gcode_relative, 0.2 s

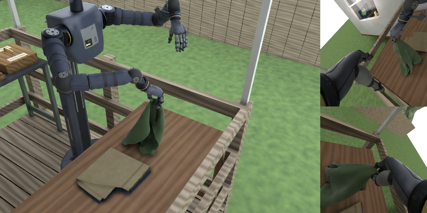R 619 -130 334, 1 0 -100, 66 75 0, 0, tips 19 52 119, 23 64 127, 3 50 123, -12 49 122, -27 51 109. L 572 166 535, -6 -10 -99, -78 62 -1, 96, tips 15 12 123, 21 -106 124, 4 -106 125, -13 -107 122, -28 -104 102. Base. Camera 1229 -1211 1224, -38 71 -59, 88 48 2

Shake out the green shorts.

T1 G91 G1 X-8.4 Y3.8 Z22.1 A0.2 B0.2 C3.1 S0.0
T2 G91 G1 X1.4 Y-2.1 Z-7.1 A-3.5 B1.8 C0.7 S96.0
